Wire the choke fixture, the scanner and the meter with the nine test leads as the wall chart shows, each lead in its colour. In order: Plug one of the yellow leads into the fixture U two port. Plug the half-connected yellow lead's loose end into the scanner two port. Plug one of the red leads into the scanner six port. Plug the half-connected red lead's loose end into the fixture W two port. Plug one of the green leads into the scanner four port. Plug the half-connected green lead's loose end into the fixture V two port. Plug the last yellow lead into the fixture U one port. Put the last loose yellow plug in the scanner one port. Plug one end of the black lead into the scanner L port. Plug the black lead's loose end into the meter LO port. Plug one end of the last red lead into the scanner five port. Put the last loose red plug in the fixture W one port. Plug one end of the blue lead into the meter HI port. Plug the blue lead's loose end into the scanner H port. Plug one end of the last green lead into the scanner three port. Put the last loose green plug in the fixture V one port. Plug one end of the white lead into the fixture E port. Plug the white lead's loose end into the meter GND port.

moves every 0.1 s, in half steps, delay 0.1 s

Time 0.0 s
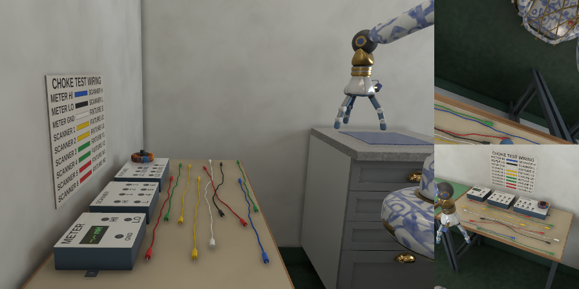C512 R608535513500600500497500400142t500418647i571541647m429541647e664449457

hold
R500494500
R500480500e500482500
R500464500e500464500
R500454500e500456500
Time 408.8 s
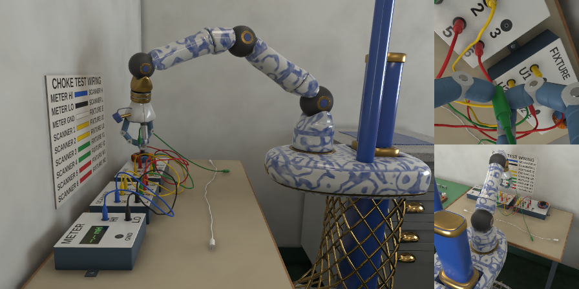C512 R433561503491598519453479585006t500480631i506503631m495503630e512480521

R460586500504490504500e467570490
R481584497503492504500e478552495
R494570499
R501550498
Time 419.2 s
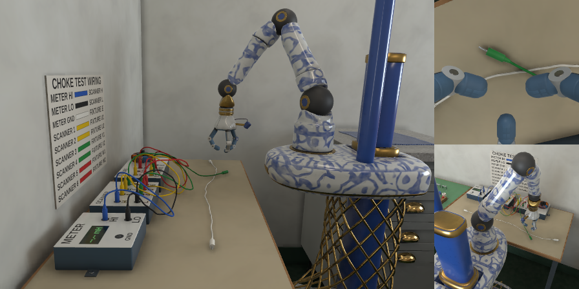C512 R507582579498600498428498430038t500473632i524513633m476513632e555454580

R499548497
R500528500
R500512500
hold
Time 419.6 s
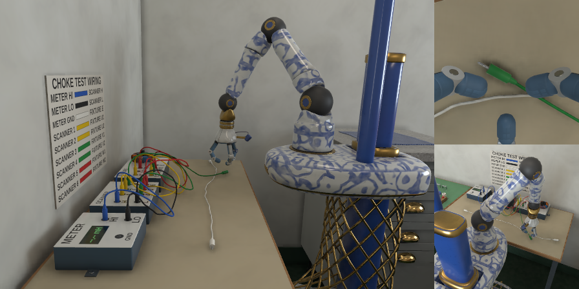C512 R507591579499600499431499427038t500473632i524513633m476513632e549458582

hold
R500500500
hold
R500504500
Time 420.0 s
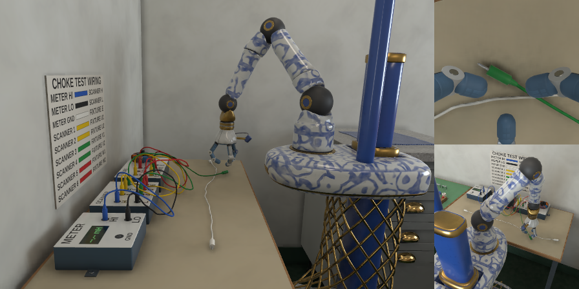C512 R507591580499600500431499427038t500473632i524513633m476513632e549458582

R499506502499502502500
R498508504
R501508503500502500500
R501510503
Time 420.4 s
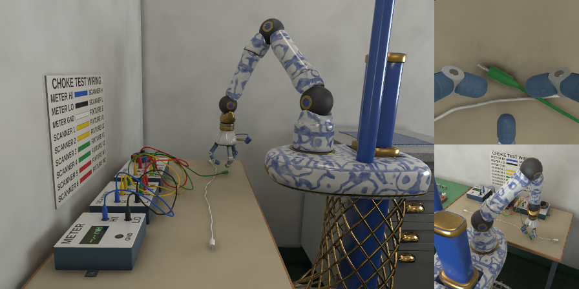C512 R507593580498600499430498428038t500473632i524513633m476513632e548459582

R499510502500504500500
R499508502
R499508502500502500500
R501508503500502500500
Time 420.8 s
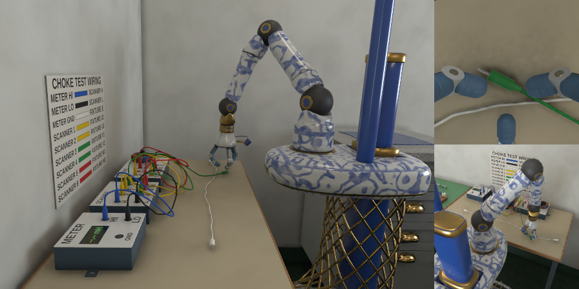C512 R507595580498600499429498430038t500473632i524513633m476513632e547460583

R501508503500504500500
R499508502
R499508502500502500500
R499510502
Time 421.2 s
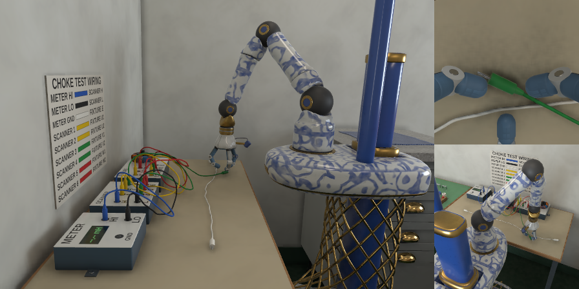C512 R507597581498600499427498431038t500473632i524513633m476513632e545462583

R499510502
R500510500
R500510500
R500510500
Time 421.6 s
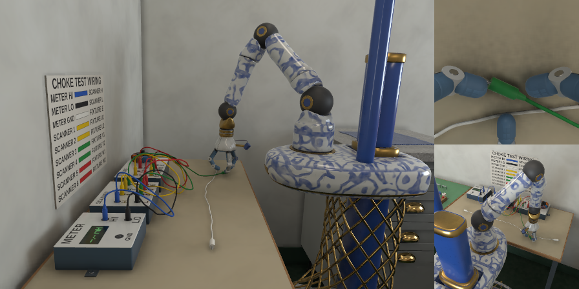C512 R507600581498600499427498431038t500473632i524513633m476513632e543463583

R500510500
R500510500
R500510500
R500500500t500500501
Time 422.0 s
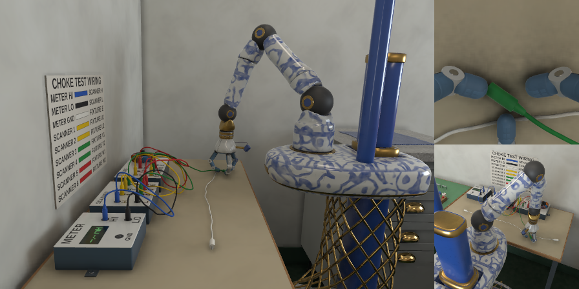C512 R507602581498600500427499431038t500473631i524513633m476513632e541464583

hold
Rt500500502
hold
R498500499
hold
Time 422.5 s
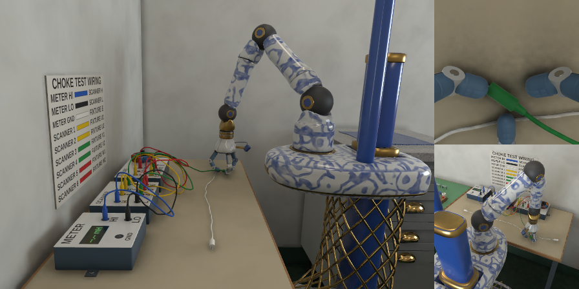C512 R507601581498600500427499431038t500473632i524513633m476513632e542464583

hold
hold
R498504499502504496500t500499500i496498500m504498500
R498506499504506496500
R498508499504508496500i496498500m504498500
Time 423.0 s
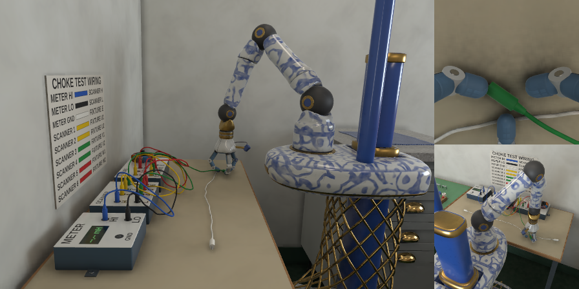C512 R507601581500600501426501433036t500473632i522513633m478513632e540464582

R498506499502508496500i496498500m504498500
R497506501503508495500i496498500m504498500
R497506501505508494500i496498500m504498500
R498506499i496498500m504498500
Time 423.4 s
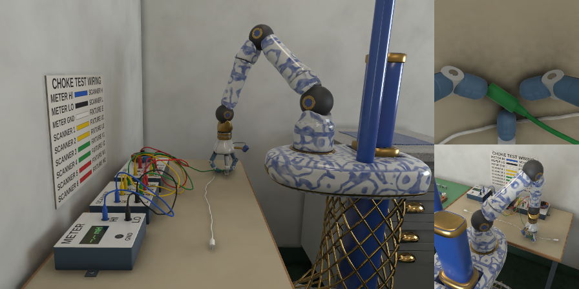C512 R507602582504600504422506437029t500473631i518510633m482510632e537465580

Ri496498500m504498500
Ri496497500m504497500
Ri496497500m504497500
Ri500500499m504497500
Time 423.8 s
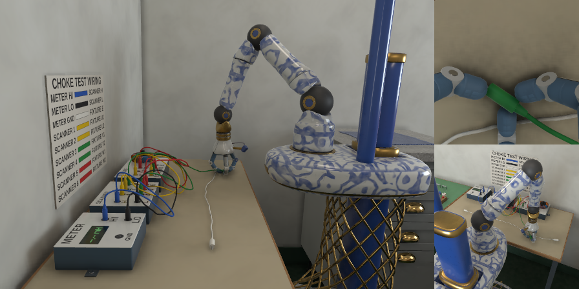C512 R507602582505600505422507438023t500473631i514508633m487508633e537465579

Ri501501499m504498500
R500494500t500495503m505498500
R500484500i498499499m501500499
R500478500
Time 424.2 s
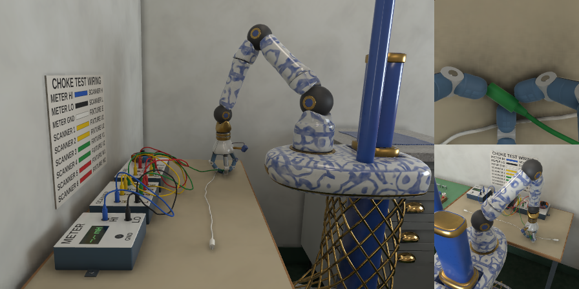C512 R507601582505600505422507438022t500470633i515508633m491505633e538464579

R501478498
R501488498
hold
hold
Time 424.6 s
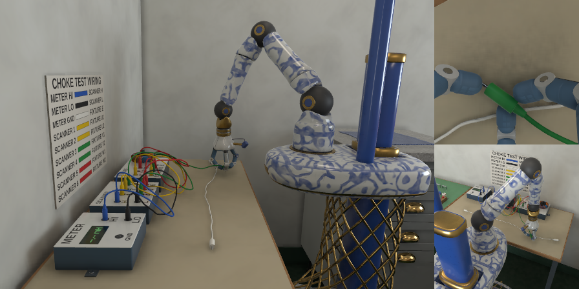C512 R507598581505600504422507438024t500468634i513507632m489506632e540462579

R499496502t500502499i497499498m503499498
R500492500t500509497i489494493m511494493
R500490500t500516493i481490485m518490484
R500490500t500519490i478488479m522488478
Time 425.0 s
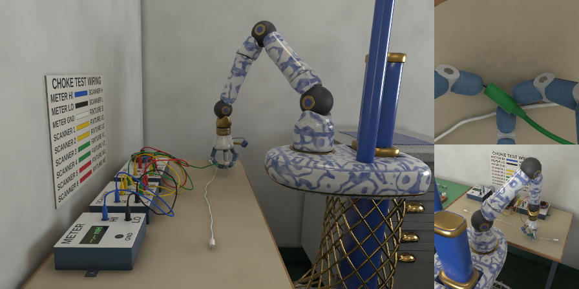C512 R507596581505600504422507438014t500473632i509505629m494503630e541461579

R500490500t500513493i483491485m517491484
R500492500t500512494i482492488m518492487
R500492500t500509496i484493491m516494490
R500492500t500510495
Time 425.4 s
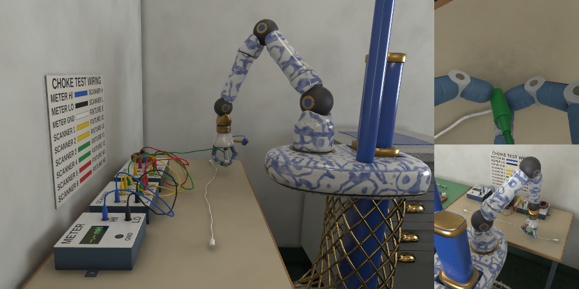C512 R507595581505600504422507438006t500478631i506502629m496499629e543460578

R500494500t500513494i482491488m519492487
Rt500513493m519492486
Rt500513493i481491486
Rt500514492m520492484
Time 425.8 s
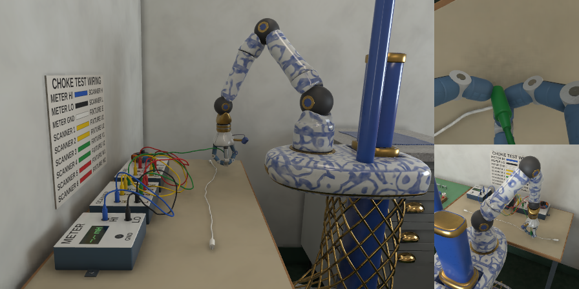C512 R507594581505600504422507438005t500478632i506501631m496499631e543459578

R502498501t500513492i482492486m518493485
R502490501t500511493i484493488m517494487
R500478500t500510494i485494490m515494489
R500458500t500509495i486494491m514495490
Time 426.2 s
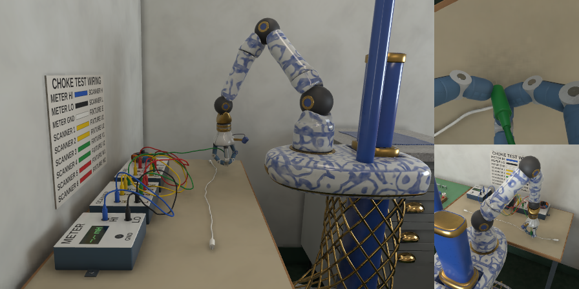C512 R507592581505600504422507438005t500478633i506501632m496499632e545458578

R500436500i487495492m513495491
R500420500498498499500i487494491
R496408498496494500500t500510494i486494490m515495489
R486404493495492502500i485493488m516494487
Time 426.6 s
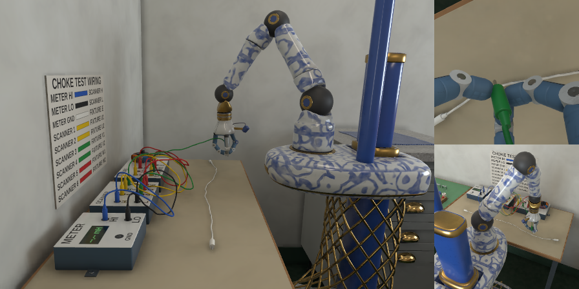C512 R507577581505600504422506437005t500479633i506502633m496499633e557449572

R471408486495490502500
R453424474493490501500t500509494e516490486
R434440462492490503500e494502504
R421464456492488503500i485493489m515494488
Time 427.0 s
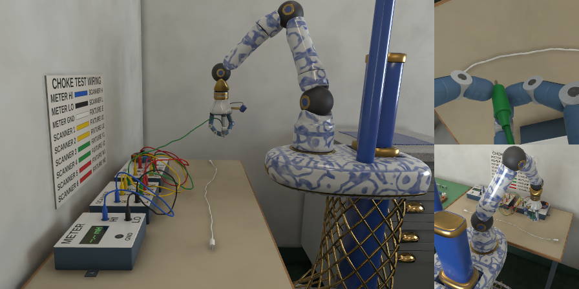C512 R499558577502600500427502432005t500479632i506502633m496499633e561446568

R414484452492486503500
R409494450493486505500
R410498448492486507500t500508495i487494490m514495489
R413500447492486507500t500509495i486493489m515495488
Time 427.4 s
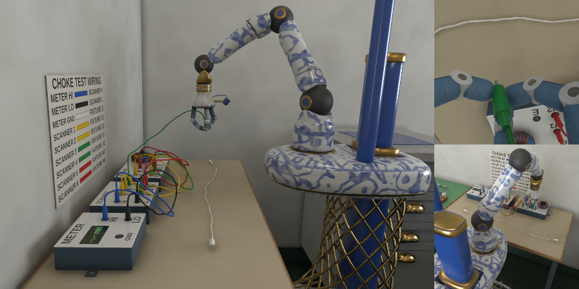C512 R480554566500600494435496424005t500479632i506502633m496499633e549452572

R412500449492486507500
R412500449492486507500
R412500449494486508500
R412500449494486508500
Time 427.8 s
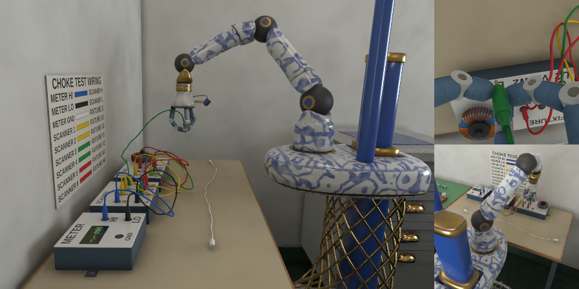C512 R461554554498599488443489418005t500479632i506502633m496499633e535462572

R412502449494486508500
R411506451494488508500
R412512449494488508500
R419530452496490509500t500510495i484493489m516494488
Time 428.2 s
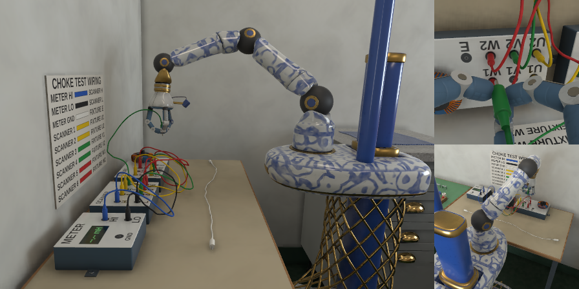C512 R441555543495598483452483414005t500479632i506502633m496499633e520475567

R427550459496490509500
R447572471496490507500t500510494e457572487
R467588481496492507500
R484584492i484492488
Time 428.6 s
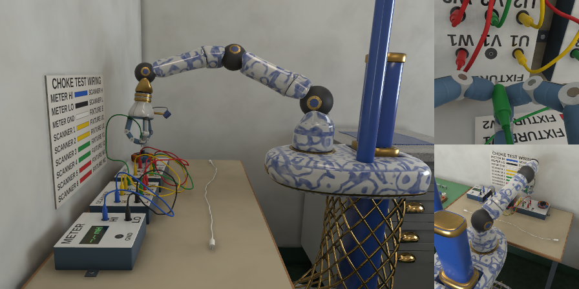C512 R427568535493598479460478411005t500479633i506502633m496499634e510490563

R494568499498498504500t500511494
R499548502
R501530503t500509495i485493490m515495489
R501514503t500508496i487494492m513496491
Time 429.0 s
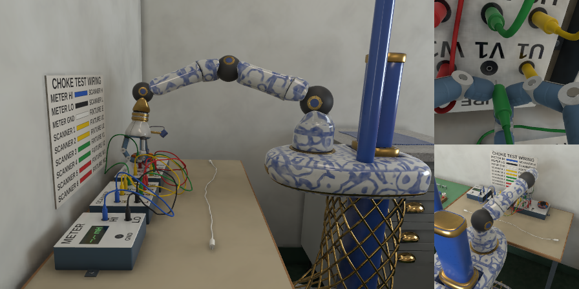C512 R426581535491597478462477411004t500480633i506502633m496499634e508496564

Ri487494491
hold
hold
R500502500
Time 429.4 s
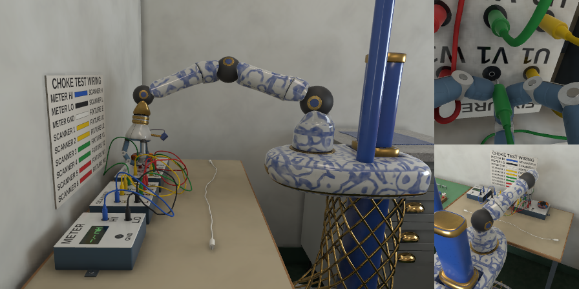C512 R426582535491597478462476411005t500480633i506502634m496500634e508496564

R499506502
R499508502499500497500
R499506502500500496500
R497506501
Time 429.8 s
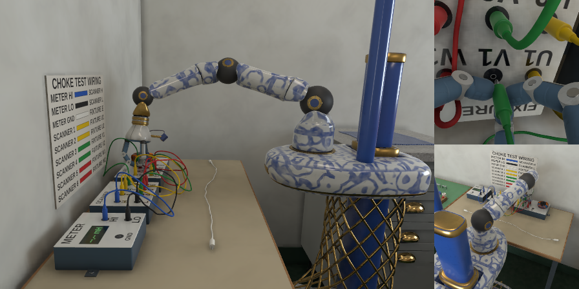C512 R426583535493597478461477411005t500480633i506502634m496500634e507498563

R499508502501498498500
R499508502499498497500
R498510499
R498510499500500500500
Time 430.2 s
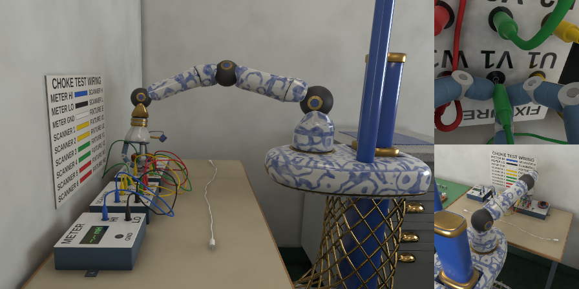C512 R426585535494597478462478410005t500480633i506502634m496500634e506500562

R500508500t500509495i486493490m514495489
R500510500t500510494i485492489m515494488
R500512500i484492488m516493487
R500512500t500511493i483491487m517493486
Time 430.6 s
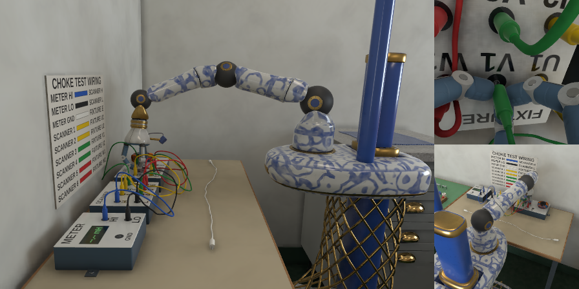C512 R426586535494597479461478410004t500480633i506502634m496500634e506500562

R500514500
R500516500
R500496500
hold
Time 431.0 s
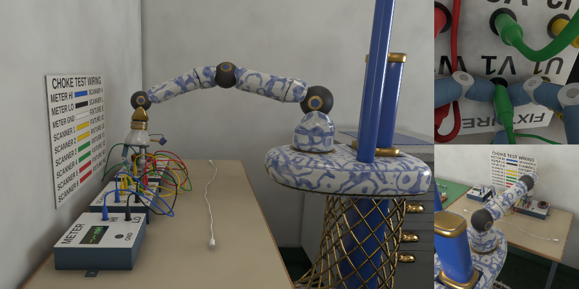C512 R426587535494598479461478410004t500480633i506503634m496500634e506501562

hold
hold
hold
hold
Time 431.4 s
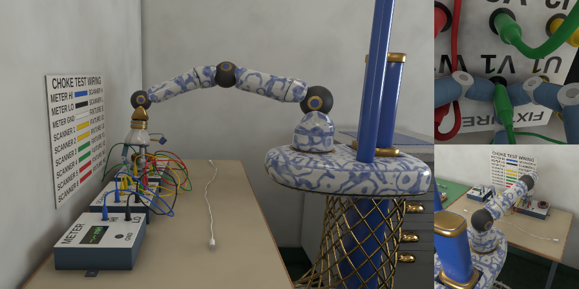C512 R426587535494597478461478410004t500480633i505502634m496499634e506501562

R500500500t500514491i480489482m520491481
R500504500t500513492i481490483m520492482
R500508500t500514491i479489481m521491480
R500512500t500513492i481489483m520492482
R500514500t500514491i479489481m521491480
R500518500
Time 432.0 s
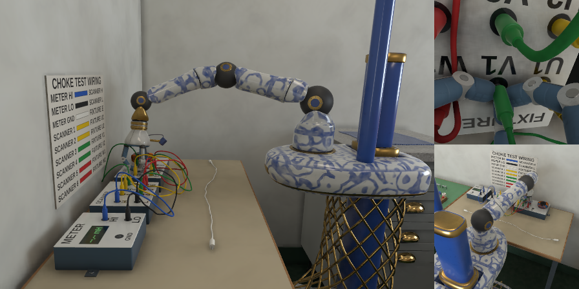C512 R426588536494597479461478410004t500481632i505503634m496499634e506501562

R500518500
R498500499i480488482m521491481
Rt500513493
hold
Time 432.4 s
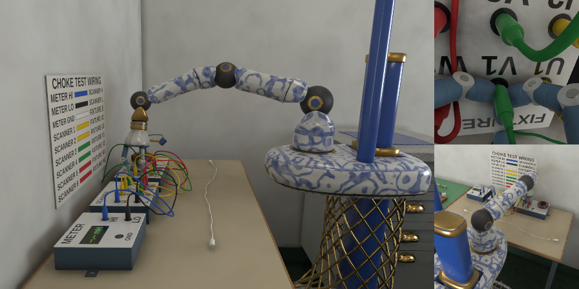C512 R426588536494598479461478410003t500481632i505503633m496499634e506501562

R500502500
R500502500t500514492
hold
Ri480489482
Rt500510494i487493487m513496487
Rt500504498i501501496m499504496
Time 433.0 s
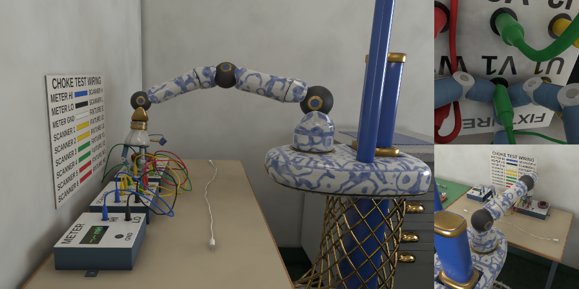C512 R426588536494598479461478410004t500481632i505503634m496499634e506501562

Rt500499500i512507499m488510499
Ri512506500m487510500
Rt500498501i512505500m489508501
Ri506503501
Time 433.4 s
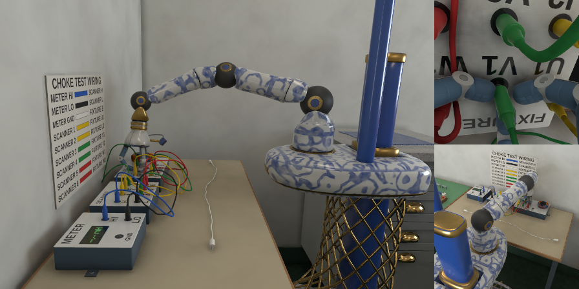C512 R426588536494598479461478410022t500480632i516509632m484509633e506501562

Rt500499501i502501500
Rt500499501
hold
R502502501501500498500
R506500505506500496500
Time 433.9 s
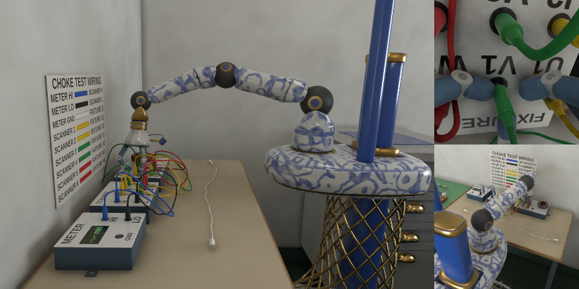C512 R426587536495598479461479410025t500479633i518510632m482510633e505501562

R510494507513500497500
R510484507518500496500
R504474504521500495500
R501472503521500495500
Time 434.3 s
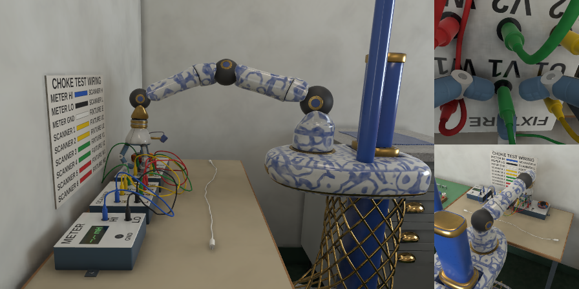C512 R428585537498600491461491408026t500479633i518510632m482510633e505497557

R500476500518500496500t500503500i498499500m502499500
R501484498t500506500i496498500m504497500
R500494500505500498500i496498500
Rt500505499i496498500m504497500
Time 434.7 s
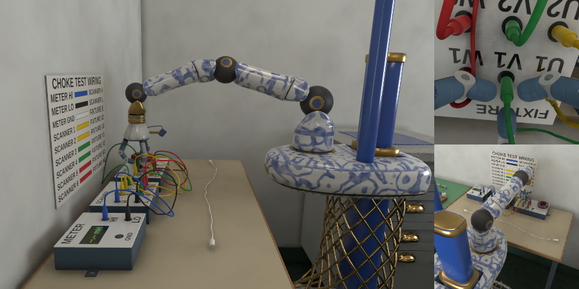C512 R428581538500600500461500408018t500484633i515509633m485508633e505496553

R500500500500500500500t500504500i496498500m504498500
Rt500504500i496498500m505498500
Rt500504500i496498500m505498500
Rt500505500i496497500m505498500
